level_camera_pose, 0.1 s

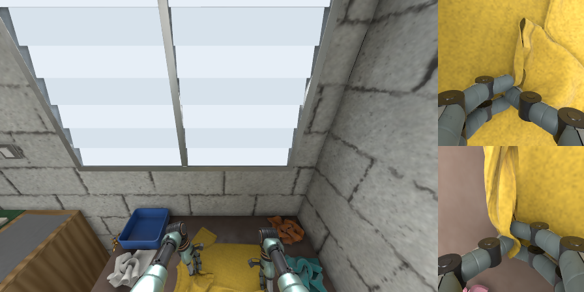R 203 849 257, -5 86 -50, -1 50 87, 0, tips 0 -5 141, 12 7 144, -12 5 143. L -104 846 336, 36 90 -24, -4 -24 -97, 0, tips 0 3 141, 12 -6 145, -12 -7 145. Base. Head 0 28. Camera 880, 0 47 88, 100 0 0
R551712314495586450499550587000t500500500i500500500m500500500 L474712334536590476496476403000t500500500i500500500m500500500 B500500500 E500500

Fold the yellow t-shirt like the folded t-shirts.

R551712314495587450499550587000t500521487i500482491m500483491 Lt500479487i500520489m500521489 E500501
